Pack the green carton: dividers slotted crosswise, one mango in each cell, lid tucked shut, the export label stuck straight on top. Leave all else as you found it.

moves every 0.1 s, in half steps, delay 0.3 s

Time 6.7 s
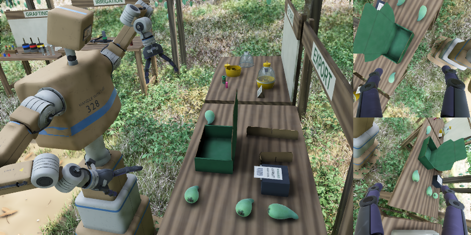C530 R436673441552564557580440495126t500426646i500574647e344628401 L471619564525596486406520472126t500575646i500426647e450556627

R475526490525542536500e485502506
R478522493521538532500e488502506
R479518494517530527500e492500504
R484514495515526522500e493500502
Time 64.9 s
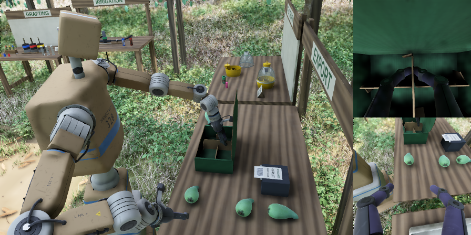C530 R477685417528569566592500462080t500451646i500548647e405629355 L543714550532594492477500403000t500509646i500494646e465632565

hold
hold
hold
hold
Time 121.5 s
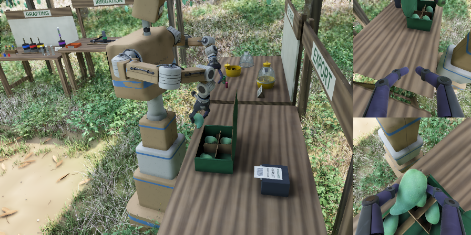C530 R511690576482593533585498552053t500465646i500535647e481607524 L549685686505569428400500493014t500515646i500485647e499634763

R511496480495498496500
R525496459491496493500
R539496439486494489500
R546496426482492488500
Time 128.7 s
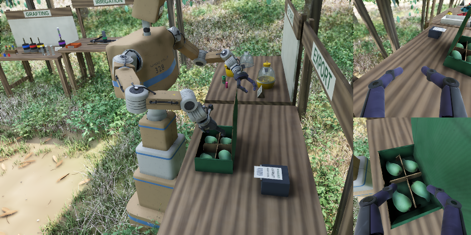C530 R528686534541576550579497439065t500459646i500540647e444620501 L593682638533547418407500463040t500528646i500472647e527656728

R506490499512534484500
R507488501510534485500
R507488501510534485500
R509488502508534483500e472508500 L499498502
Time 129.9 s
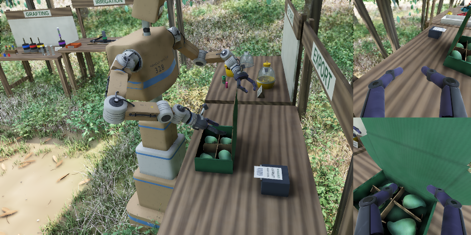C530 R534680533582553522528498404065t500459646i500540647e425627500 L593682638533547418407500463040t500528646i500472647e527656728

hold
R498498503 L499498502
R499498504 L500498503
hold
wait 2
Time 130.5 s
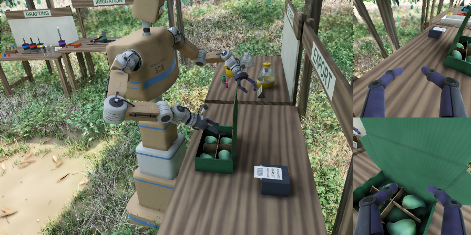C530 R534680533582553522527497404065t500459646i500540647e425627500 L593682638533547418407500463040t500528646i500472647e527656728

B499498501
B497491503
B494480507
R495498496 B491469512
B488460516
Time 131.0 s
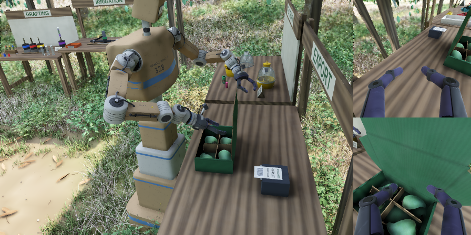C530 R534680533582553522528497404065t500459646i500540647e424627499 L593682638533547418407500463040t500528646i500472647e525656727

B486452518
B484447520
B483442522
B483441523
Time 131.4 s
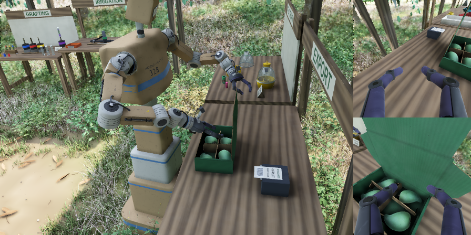C530 R527680524581553525531497405065t500459646i500540647e419627486 L582682631536547420409500459040t500528646i500472647e511656718

B483442522
B484444522
B485448520
B487455517
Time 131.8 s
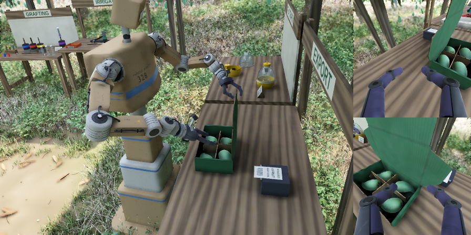C530 R518680510579553531537497407065t500459646i500540647e414627465 L566682620541547422412500453040t500528646i500472647e490656703

B489463514
B491472511
B495484506
hold
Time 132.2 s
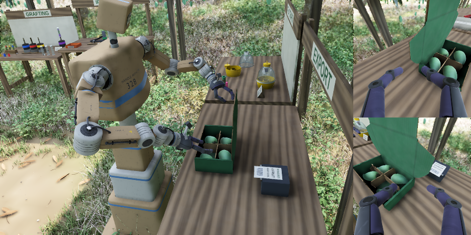C530 R512680498578553535542498409065t500459646i500540647e410627448 L554682611545547424414500449040t500528646i500472647e474656689

hold
hold
hold
hold
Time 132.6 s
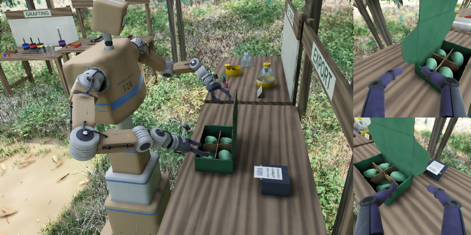C530 R511680496577553536543497410065t500459646i500540647e409627445 L552682609546547425415500448040t500528646i500472647e471656686

hold
hold
hold
R518502497502496497500t500508500i500492500 L515502494497504498500
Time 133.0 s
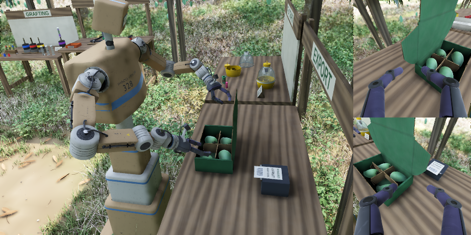C530 R511680496577553535543497410065t500459646i500540647e409627445 L551682609546547425415500448040t500528646i500472647e471656686

R537506491506490492500t500512500i500488500 L533506488491508495500
R560512486509486489500t500504500i500496500 L552512480487514494500
R572514483510484487500t500504499i500493499 L560516473485516493500
R581516482511482486500t500503500i500496500 L552514467488514493500
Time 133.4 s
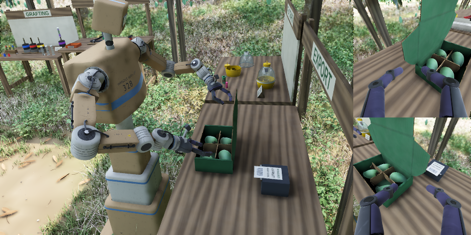C530 R514681495577550539546498411053t500466646i500535647e411629446 L555683608545545422413500450040t500528646i500472647e473655684

R578516483510482485500t500505499i500494499 L533510465491508493500
R567514492508486486500t500509498i500489497 L512504466495504496500
R555508505507490491500t500502500i500497500 L496502466
R535504520505494494500t500499501i500502501 L489500468
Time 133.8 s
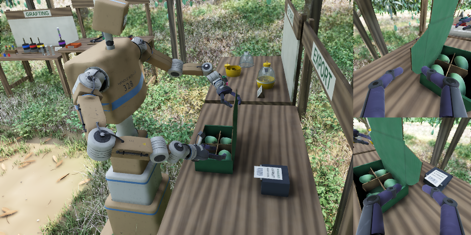C530 R531685492575540552557500418042t500471646i500529646e424635452 L565686601538535414409500459040t500528646i500472647e485650672

R521502532 L490500471
R510502536 L491498483
R507500533t500499500
R503498522
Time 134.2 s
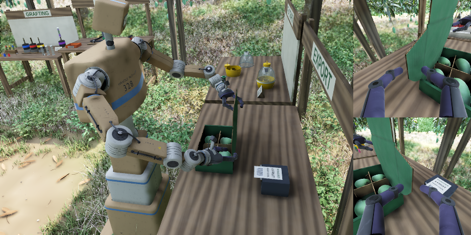C530 R540687495574534558562500421038t500472646i500527646e434638460 L565687594538534414408500460040t500528646i500472647e486651668

hold
hold
hold
hold
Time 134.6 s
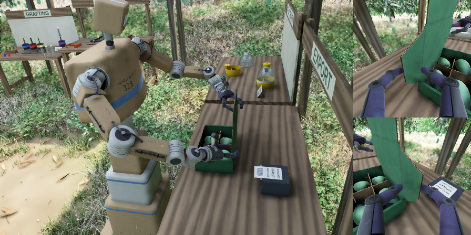C530 R541687500574534558561500421040t500472646i500528646e435640461 L565687593538534414409500460040t500528646i500472647e485652668

hold
hold
R496496499 L496496499
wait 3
Rt500505500i500495500 L496496502t500495500i500505500
hold
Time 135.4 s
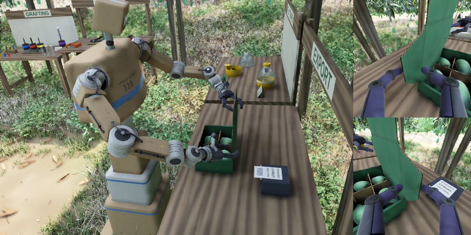C530 R541687499574534558561500421040t500471646i500528646e435639461 L564687593538534414409500460040t500528646i500472647e485652668

Rt500505500 Lt500495500i500505500
Rt500505500i500495500 Lt500495500i500505500
Rt500505500i500495500 Lt500495500i500505500
Rt500505500i500495500 Lt500495500i500505500
Rt500505500i500495500 Lt500495500i500505500
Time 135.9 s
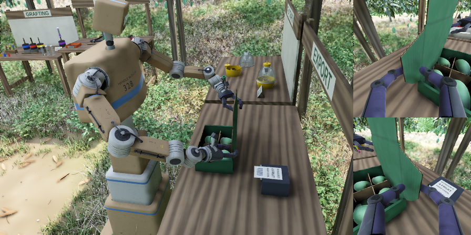C530 R541687499574534558561500421028t500478646i500523646e435639461 L564687593538534414409500460028t500522646i500478647e485652668

Rt500505500i500495500 Lt500495500i500505500
Rt500505500i500495500 Lt500495500i500505500
Rt500505500i500495500 Lt500495500i500505500
Rt500505500i500495500 Lt500495500i500505500
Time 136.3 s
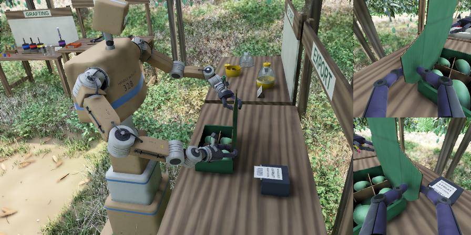C530 R541687499574534558561500421016t500484646i500517647e435639461 L564687593538534414409500460016t500516646i500483647e485652668

Rt500505500i500495500 Lt500495500i500505500
Rt500505500i500495500 Lt500495500i500506500
Rt500504498i500493497 Lt500495498i500508497
Rt500515492i500476487 Lt500485492i500524487
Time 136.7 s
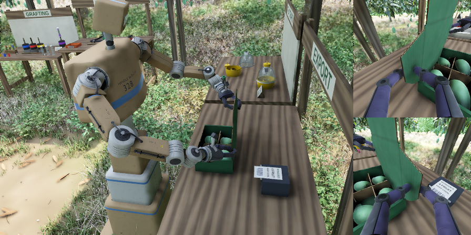C530 R541687499574534558561500421005t500490646i500512647e435639461 L564687593538534414409500460005t500510646i500488647e485652668

Rt500524485i500463475 Lt500475484i500537474
Rt500527482i500461472 Lt500473482i500539471
Rt500527483 Lt500473483i500539472
Li500539472
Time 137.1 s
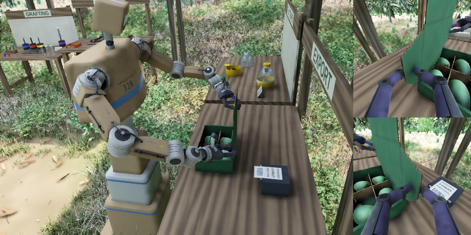C530 R541687500574534558561500421000t500492645i500508646e435640461 L564687593538534414408500460000t500507645i500492646e485652668

hold
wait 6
R496496499500506500500 L496496502498496499500
R492496504500512497500 L490496503497488498500
R485498506501520496500e472514490 L483498502497480498500
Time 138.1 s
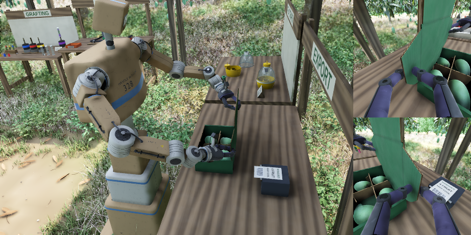C530 R541687500574534558562500421000t500493644i500508645e435639461 L564687593537534414408500460000t500506644i500492646e485652668

R478498511503528492500 L477498500495472496500
R476498517505534491500 L471498498492466494500
R474498523505538491500 L467498494491462493500
R474498530506538489500 L462498487489460491500
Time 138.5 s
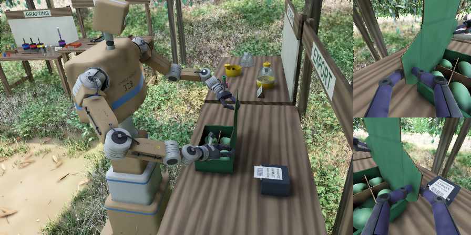C530 R539687501581532549551499414000t500494644i500508645e429642459 L562687593548532418414500449000t500506644i500492646e477660670

R474498538506538487500 L458498479489460491500
R478498544503536487500 L458498472489464491500t500476485i500540471
R481500549503532487500 L459500468492468491500
R483504550503528490500e504554562 L461504466493472492500i500538472
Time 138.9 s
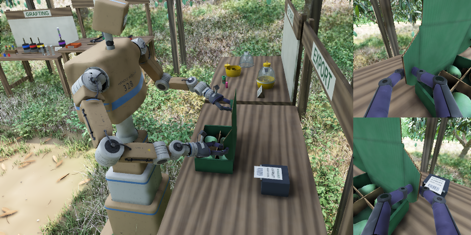C530 R534687505593524526527500404000t500494644i500508645e421652462 L556687591570524433431500428000t500505644i500492645e457672667

R484508549502522491500 L463506466495478493500t500475484i500537474
R482512545499514492500i500465476 L464512469496486492500
R479520539500508490500 L463520479495492491500t500473483i500535476
R474528533500504490500 L460528483495498491500
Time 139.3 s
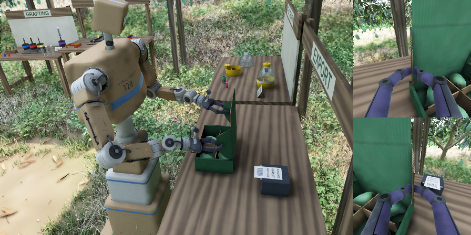C530 R530688512598518507507500400000t500494645i500506643e420662473 L549688586583518448447499415000t500507645i500494644e443678655

R473534527499500489500 L462534487496502492500
R475538521497496490500 L465538493496504492500
R476542517499496494500 L468542495498506493500t500472481
R478540508501494496500t500528482i500466478 L474542500498506496500
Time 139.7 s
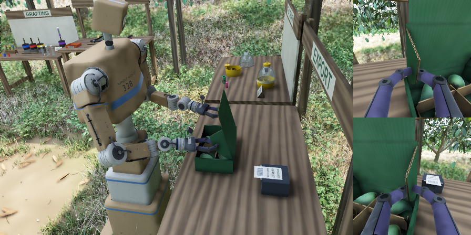C530 R525693517599510501501500400000t500493645i500506643e417669481 L543693585587510452451500413000t500507646i500494644e435679651

R483536499500492497500 L484538508498508496500
R488528496498492496500 L490528510
R494514498498496499500 L495516503
hold
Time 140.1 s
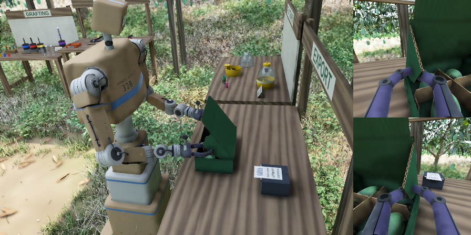C530 R521700517600506503503501400000t500493645i500506643e414671484 L538700587587505450450500413000t500507646i500494644e433679652

Lt500472481i500534478
hold
R497498500500500500500t500528481i500468479
hold
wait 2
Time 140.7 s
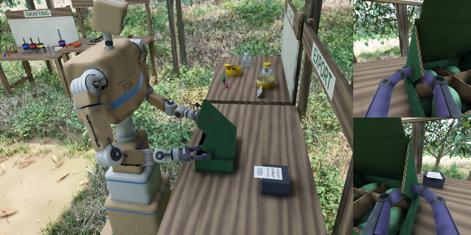C530 R520702517600504504504500400000t500493645i500505643e413671485 L538702588586504449449500414000t500507645i500494644e433679653

R497498500500500500500
hold
hold
hold
Rt500521487i500477487 Lt500471480i500533479
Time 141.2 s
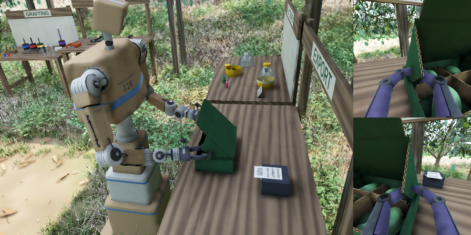C530 R520702517600504503503500400000t500493645i500505643e413672485 L538702588586504449449500414000t500507646i500494644e433679654

Rt500506497i500493497
Rt500498500i500502500
Rt500497500i500504500
Rt500494500i500506501
Rt500481499i500521502
R500496503t500471499i500530502
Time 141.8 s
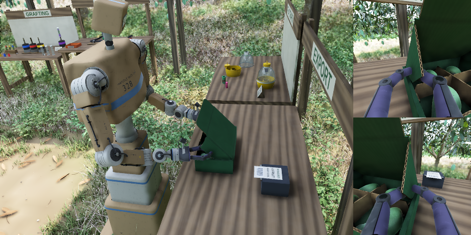C530 R520702517600504503503500400001t500489646i500507644e413672485 L538702588586504449449500414000t500507645i500494644e433679654

Rt500477500i500525502
Rt500489500i500515501
hold
Ri500503500
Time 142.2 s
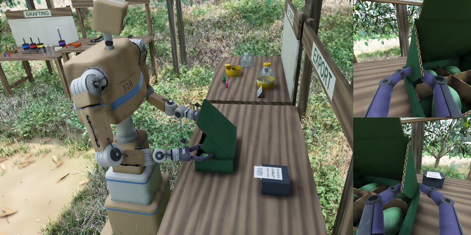C530 R520702517600504503503500400053t500463646i500532646e413672485 L538702588586504449449500414000t500507645i500494644e433679654

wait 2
Lt500471479i500533480
R493498499
R474500500499498502500
R452500500
R433494500499496502500
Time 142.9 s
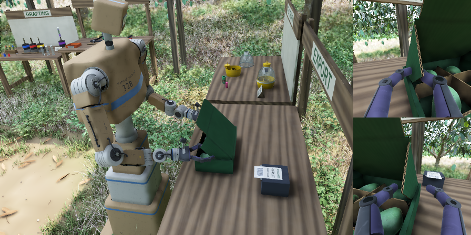C530 R520702517600504504504500400062t500461646i500539647e413672485 L538702588586504449449500414000t500507645i500494644e433679654

R428488504497494500500
R438476517490484503500
R452466531483474505500e486464440
R468460541481468505500
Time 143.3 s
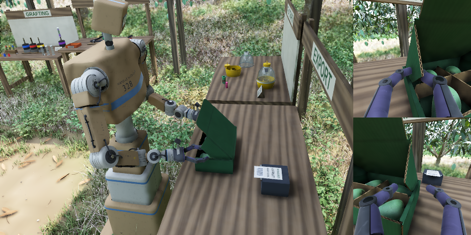C530 R509702517600506506506499400062t500461646i500539647e404670479 L538702588586504449449500414000t500507645i500494644e433679654

R475458544479466507500 Li500532481
R479458545481464508500
R482456545479464507500
R484454546478466505500
